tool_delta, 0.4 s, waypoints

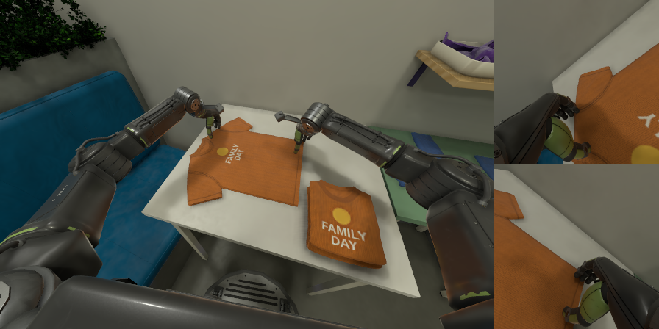R 204 455 504, -1 100 0, 27 0 96, 59, tips 15 10 124, 21 84 125, 4 84 125, -12 85 122, -27 87 109. L -147 457 601, 1 100 0, -28 0 -96, 59, tips 15 -10 124, 21 -84 126, 4 -84 125, -12 -85 122, -27 -86 109. Base. Head 9 49. Camera 492, 0 75 66, 100 0 0

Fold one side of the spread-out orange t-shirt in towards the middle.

R500500519500500500499t500500500i500500500m500501500r500500500l500499500 L503499519500500500501t500500500i500500500m500500500r500499500 B500500500 E500500
